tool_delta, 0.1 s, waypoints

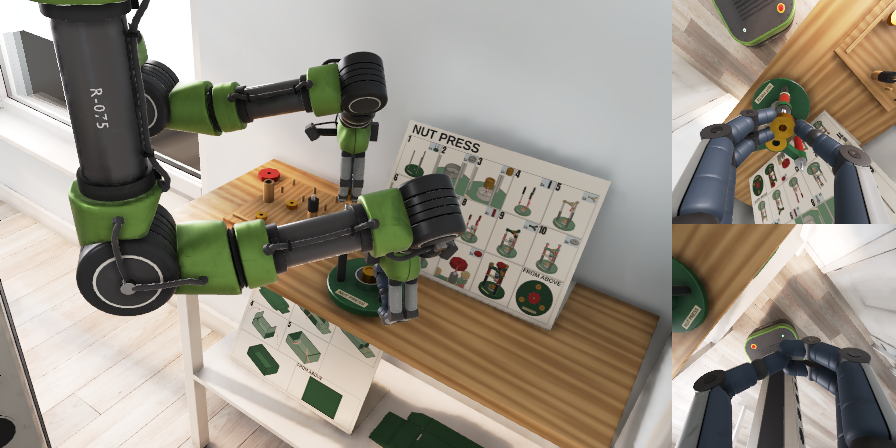R 118 593 676, 0 100 1, 26 0 -97, 0, tips 0 -4 128, 12 4 130, -12 5 130. L 58 544 951, 0 100 -3, -3 3 100, 18, tips 0 18 145, 12 -17 146, -12 -16 146. Base. Camera 770, 4 55 84, 100 -7 0

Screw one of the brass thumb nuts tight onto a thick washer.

R500500500499499499500t500500500i500499500m500499500 L498500515501500500486t500486495i500512495m500510496 B500500500
